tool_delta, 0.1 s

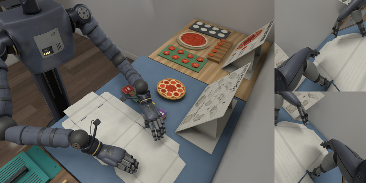R -34 788 335, 35 93 -10, 90 -36 -23, 96, tips 15 -12 123, 21 106 124, 4 106 125, -13 107 122, -28 104 102. L 91 783 488, 17 90 -41, -33 44 83, 96, tips 15 11 123, 21 -106 124, 4 -106 125, -13 -107 122, -28 -104 102. Base. Camera 821, 2 72 69, 100 -3 0

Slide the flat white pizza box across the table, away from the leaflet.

R510473490502501497500t500500500i500500500r500500500 L520524491496500497500t501502499
